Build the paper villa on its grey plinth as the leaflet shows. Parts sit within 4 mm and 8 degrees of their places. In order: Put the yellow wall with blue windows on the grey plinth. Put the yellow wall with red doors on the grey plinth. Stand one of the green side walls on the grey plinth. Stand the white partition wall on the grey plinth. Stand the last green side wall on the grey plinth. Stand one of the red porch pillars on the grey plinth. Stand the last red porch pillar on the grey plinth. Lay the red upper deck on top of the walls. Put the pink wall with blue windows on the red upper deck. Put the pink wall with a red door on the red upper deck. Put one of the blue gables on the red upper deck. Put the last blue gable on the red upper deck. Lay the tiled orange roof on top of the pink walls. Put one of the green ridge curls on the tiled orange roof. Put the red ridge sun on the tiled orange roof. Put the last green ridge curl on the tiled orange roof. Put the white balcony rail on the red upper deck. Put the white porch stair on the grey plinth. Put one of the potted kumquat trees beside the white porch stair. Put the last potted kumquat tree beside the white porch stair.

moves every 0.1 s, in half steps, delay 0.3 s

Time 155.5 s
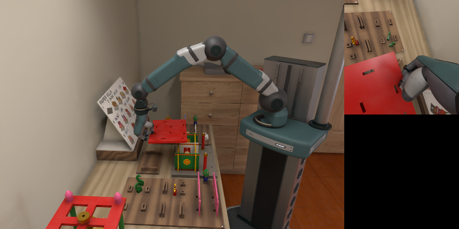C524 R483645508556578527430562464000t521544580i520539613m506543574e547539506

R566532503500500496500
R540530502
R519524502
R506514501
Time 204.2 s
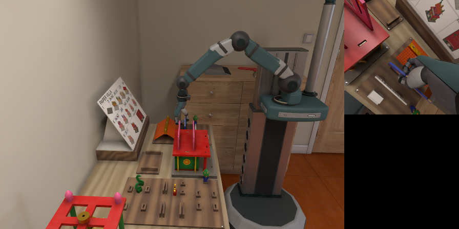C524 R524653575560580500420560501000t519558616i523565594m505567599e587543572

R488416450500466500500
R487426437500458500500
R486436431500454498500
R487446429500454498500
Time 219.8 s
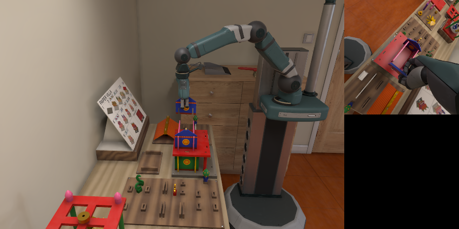C524 R519614544504580560494560420000t519557616i523565593m505567598e599532553

R500522498
R500514500
hold
hold
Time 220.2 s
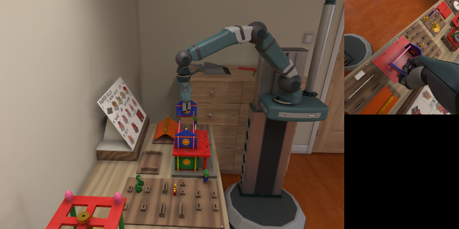C524 R519617541500580560500560420000t519557616i523565593m505567598e598534552

hold
R500506498500504500500
R500514498500508500500
R502518499500508500500
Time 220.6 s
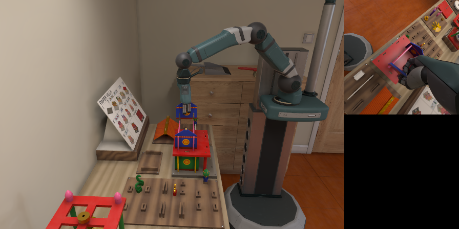C524 R519619541500580560500560420000t519557616i523565593m505567598e598534552

R502516499500506500500
R500514498
R500514498
hold
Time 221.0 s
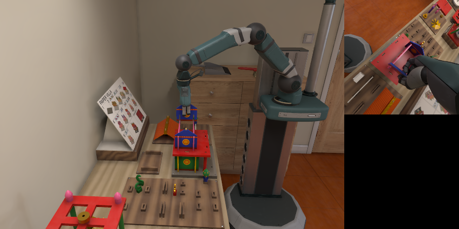C524 R519622540503580560496560420000t519557616i523565593m505567598e597534552

R500502500
hold
hold
R500512500
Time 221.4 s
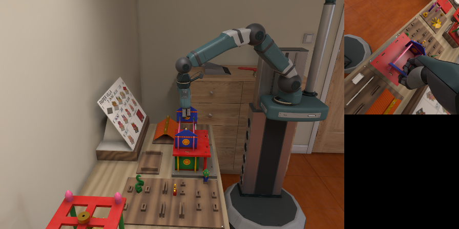C524 R519624540503580560496560420000t519557616i523565593m505567598e596535551

R500524500
R500532500
R500532500500498500500
R500526498
R500516498
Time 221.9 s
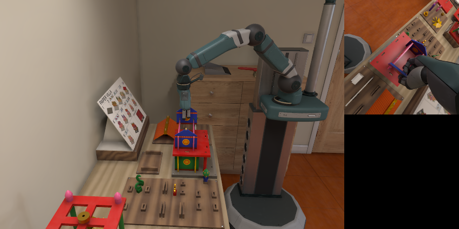C524 R519628540503580560496560420000t519557616i523565593m505567598e595536551

R500508500500500502500
hold
hold
hold
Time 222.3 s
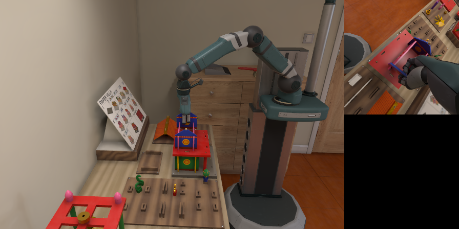C524 R519632540503580560496560420000t519557616i523565593m505567598e594537551

R500510500
R500522500
R500526500
R500524500
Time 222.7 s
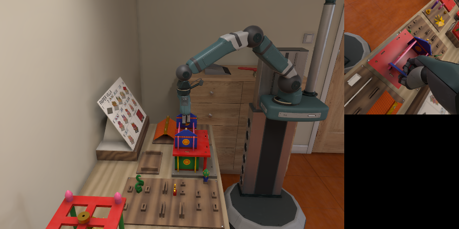C524 R519632540502580560496560420000t519557616i523565593m505567598e594537551

R500514500
R500504500
hold
hold
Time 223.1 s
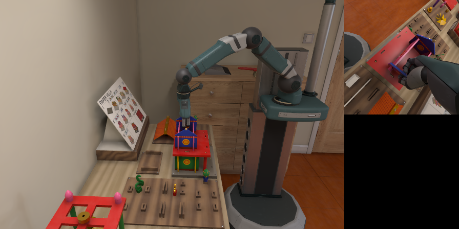C524 R519638540502580560496560420000t519557616i523565593m505567598e592539550

R500504500t501501500
R500506500
R500508500
R500506500
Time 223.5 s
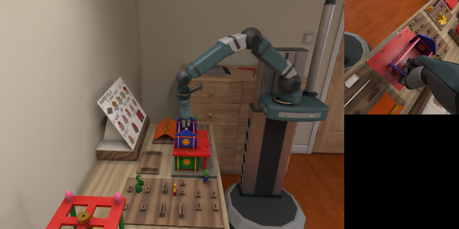C524 R519638540502580560496560420000t519557616i523565593m505567598e592539550

R500504500
Rt501501499
hold
hold
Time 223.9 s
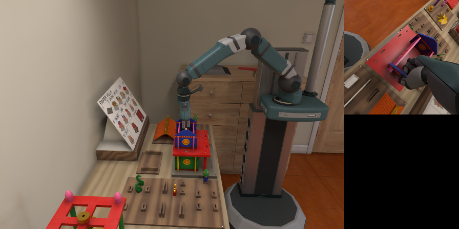C524 R519639540502580560496560420000t519556617i523564594m505567598e592540550

Rt500496502
hold
Rt500496502
Rt500496502
Rt500496502
Rt499496502
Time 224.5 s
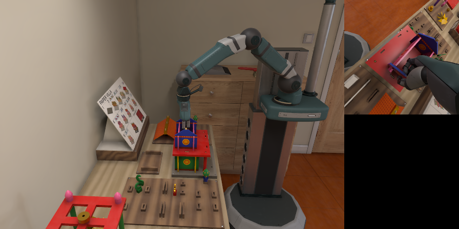C524 R519640540502580560496560420000t519552619i523564594m505567599e592540550

hold
Rt500499500
Rt500499500
Rt500499500
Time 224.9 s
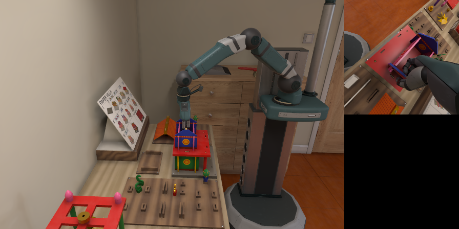C524 R519640540502580560496560420002t518548621i523564594m505566598e592540550

hold
Rt500499500
Rt500499500
Rt497495502
R501494494
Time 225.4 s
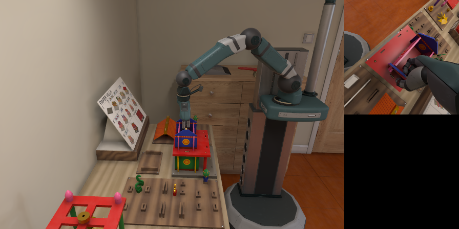C524 R519640540502580560496560420004t518546621i523564594m505566598e592540550

R500484492
R500468494t499498501
R500456498
R502448500
R500450500
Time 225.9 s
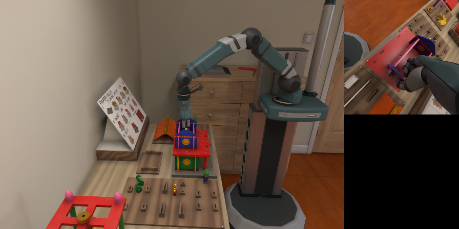C524 R519636539502580560496560420009t516542623i523564594m505566598e593539550

R500462500
R500478500
R500488500
hold
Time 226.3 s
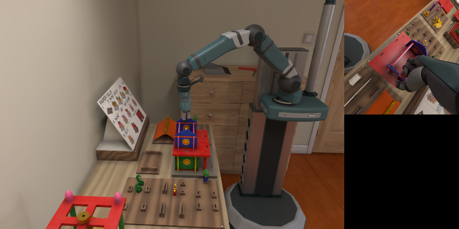C524 R519625539502580560496560420009t515541623i523564594m505566598e596535551

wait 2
Rt500498501i500501504m500501500
Rt499486503i499507519m500503505
Rt499468504i499523530m500516519
Rt499456500i498533524m499528523
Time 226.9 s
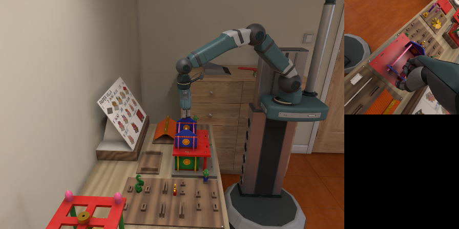C524 R519624539502580560496560420009t515541623i523564594m505566598e596535551

Rt501461496i499532509m499534518
hold
Rm500512502
hold
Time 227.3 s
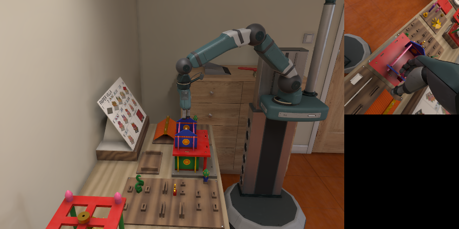C524 R519625539502580560496560420073t514504627i522594626m504589621e596535551

Rm500501500
hold
hold
R500486500t500506501i500495501m500496500
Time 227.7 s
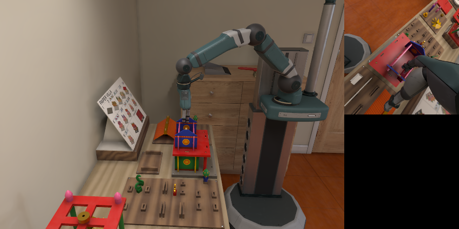C524 R519625539502580560496560420096t515488623i521606624m504606625e596535551

R500474500t500517501i500485501m500488500
R497474505500504502500i500486501m500488500
R491484512499512504500t500513500i500489500m500488500
R483498525498524508500t499513500i500489500m500488500
R476508537497536514500t499515500i500489500m500488500
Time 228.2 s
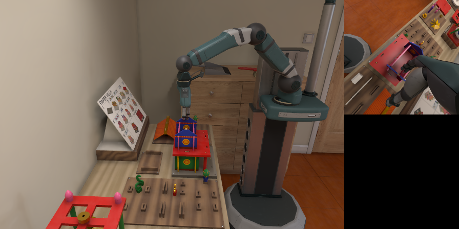C524 R519620539502580560495560420078t516502624i521592626m504596625e597534551

R469514550493546519500t500512500i500489500m500488500
R463518559493552521500t500504500i500495500m500488500
R462522563490556522500t500502500i500495500m500495500
R463526565488556524500t500498500i500499500m500500499
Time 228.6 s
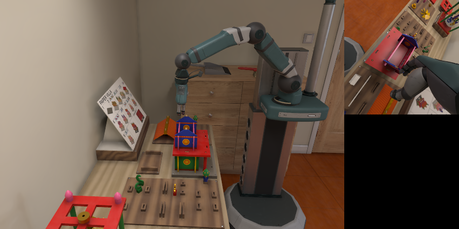C524 R514622546510583556469556423048t515517624i521579626m504581625e597534555

R465528567488556524500t501508499i500493499m500498499
R466532568486556523500t500502500i500498500m500497500
R468536570485556525500t501509499i500493499m500496500
R469538573483556525500t500498500i500501500m500501500
